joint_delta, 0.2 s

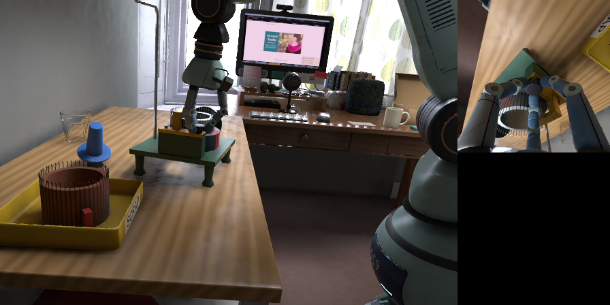R joints 17 10 103 0 51 -18, 438 -147 142, 7 -8 -99, 100 3 7, 26, tips 0 -20 148, 19 10 148, -19 11 148. Torso joints 151. Base. Camera 386 611 320, -2 -95 -30, -100 0 8

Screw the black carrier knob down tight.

R499500501498497738484t500507495i490494493m511494493 B500500500
